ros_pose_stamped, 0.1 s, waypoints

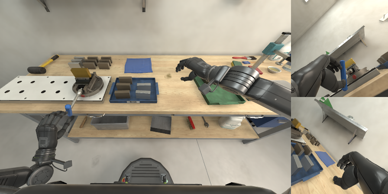R 484 -171 173, 53 26 -81, 69 43 58, 31, tips 15 24 124, 21 70 125, 5 69 125, -13 70 122, -27 72 109. L 313 391 39, 96 0 -27, -27 2 -96, 33, tips 15 -23 124, 21 -71 126, 4 -71 125, -13 -71 121, -28 -73 110. Camera 83 1 464, 65 0 -76, 1 -100 0
right_pose: {position: {x: 0.4839, y: -0.1714, z: 0.1727}, orientation: {x: 0.471, y: 0.827, z: 0.253, w: 0.174}}
right_gripper: {position: 0.0309}
right_thumb: {thumb_x: 0.0149, thumb_y: 0.0236, thumb_z: 0.1240}
right_index: {index_x: 0.0212, index_y: 0.0696, index_z: 0.1250}
right_middle: {middle_x: 0.0045, middle_y: 0.0694, middle_z: 0.1252}
right_ring: {ring_x: -0.0127, ring_y: 0.0703, ring_z: 0.1221}
right_little: {little_x: -0.0272, little_y: 0.0723, little_z: 0.1095}
left_pose: {position: {x: 0.3133, y: 0.3908, z: 0.0390}, orientation: {x: -0.557, y: 0.568, z: -0.424, w: 0.433}}
left_gripper: {position: 0.0331}
left_thumb: {thumb_x: 0.0153, thumb_y: -0.0226, thumb_z: 0.1243}
left_index: {index_x: 0.0213, index_y: -0.0706, index_z: 0.1258}
left_middle: {middle_x: 0.0041, middle_y: -0.0709, middle_z: 0.1249}
left_ring: {ring_x: -0.0128, ring_y: -0.0714, ring_z: 0.1214}
left_little: {little_x: -0.0277, little_y: -0.0733, little_z: 0.1096}

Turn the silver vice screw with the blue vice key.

right_pose: {position: {x: 0.4847, y: -0.1712, z: 0.1730}, orientation: {x: 0.471, y: 0.827, z: 0.254, w: 0.173}}
right_thumb: {thumb_x: 0.0152, thumb_y: 0.0245, thumb_z: 0.1243}
right_index: {index_x: 0.0213, index_y: 0.0697, index_z: 0.1250}
right_middle: {middle_x: 0.0046, middle_y: 0.0693, middle_z: 0.1243}
right_little: {little_x: -0.0272, little_y: 0.0730, little_z: 0.1094}
left_pose: {position: {x: 0.3152, y: 0.3910, z: 0.0410}, orientation: {x: -0.662, y: 0.390, z: -0.612, w: 0.189}}
left_thumb: {thumb_x: 0.0153, thumb_y: -0.0227, thumb_z: 0.1243}
left_index: {index_x: 0.0212, index_y: -0.0715, index_z: 0.1257}
left_middle: {middle_x: 0.0041, middle_y: -0.0710, middle_z: 0.1249}
left_ring: {ring_x: -0.0127, ring_y: -0.0709, ring_z: 0.1213}
left_little: {little_x: -0.0272, little_y: -0.0729, little_z: 0.1096}
